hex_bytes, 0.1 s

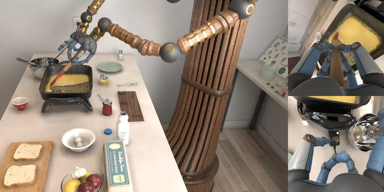R -448 706 1770, -27 88 -38, -81 0 58, 55, tips 0 -37 179, 141 0 160, 0 38 178, 26 0 113. L -373 608 1460, -64 76 -11, -10 7 99, 20, tips 0 21 178, 21 1 179, 0 -19 178, -19 1 178. Base. Camera 844, 4 49 87, 100 -8 0

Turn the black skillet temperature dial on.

800800800800800800B7C80080080080080080080080080080080080075681473280779A807F9080081880C82780081A8007CC81A7DA7FF819800800800
